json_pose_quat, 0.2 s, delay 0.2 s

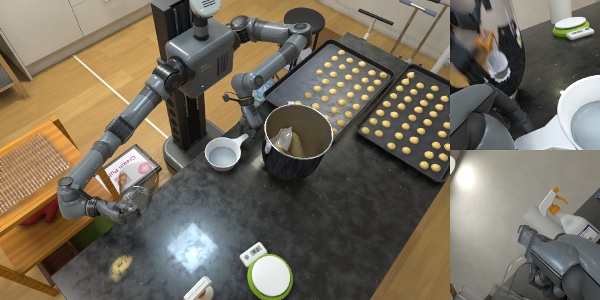R 433 -633 187, 23 97 0, 97 -23 1, 0, tips 63 97 78, 25 46 67, 6 47 61, -14 48 62. L 452 -148 61, 0 -34 -94, -100 1 0, 14, tips 16 -26 123, 25 -68 125, 6 -45 64, -13 -42 57. Camera 903 -769 1111, -37 41 -83, 72 69 2
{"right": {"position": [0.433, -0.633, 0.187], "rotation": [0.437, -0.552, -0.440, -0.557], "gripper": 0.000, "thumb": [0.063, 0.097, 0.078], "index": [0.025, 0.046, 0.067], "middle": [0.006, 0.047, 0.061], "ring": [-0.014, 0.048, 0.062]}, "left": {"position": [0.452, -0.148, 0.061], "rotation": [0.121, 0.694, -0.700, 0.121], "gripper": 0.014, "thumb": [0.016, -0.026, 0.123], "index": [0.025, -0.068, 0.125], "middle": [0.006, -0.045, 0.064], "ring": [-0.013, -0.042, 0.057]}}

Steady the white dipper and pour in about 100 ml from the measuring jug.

{"right": {"position": [0.434, -0.627, 0.200], "rotation": [0.438, -0.552, -0.439, -0.557], "thumb": [0.067, 0.095, 0.079], "index": [0.025, 0.045, 0.064], "middle": [0.006, 0.047, 0.058], "ring": [-0.014, 0.047, 0.058]}, "left": {"gripper": 0.000, "thumb": [0.018, -0.033, 0.122], "index": [0.024, -0.060, 0.123], "middle": [0.006, -0.045, 0.065]}}
